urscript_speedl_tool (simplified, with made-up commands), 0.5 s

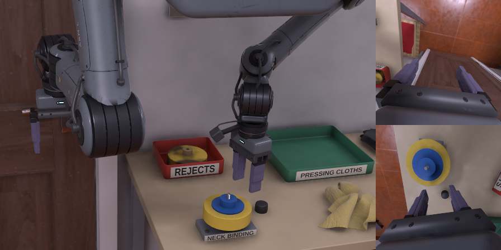R 173 707 1244, 0 100 0, -53 0 85, 54. L -243 600 1181, 0 100 0, -96 0 -28, 94. Base. Camera 819, 2 42 91, 100 -5 0

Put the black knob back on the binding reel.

right: speedl(in_tool([-0.124, 0.028, 0.102, 0.00, 0.00, 0.00]), a=5)
right: rq_move(110)
left: speedl(in_tool([0.000, 0.000, 0.000, 0.00, 0.00, 0.00]), a=5)
left: rq_move(0)
set_base([0.000, 0.000, 0.000])
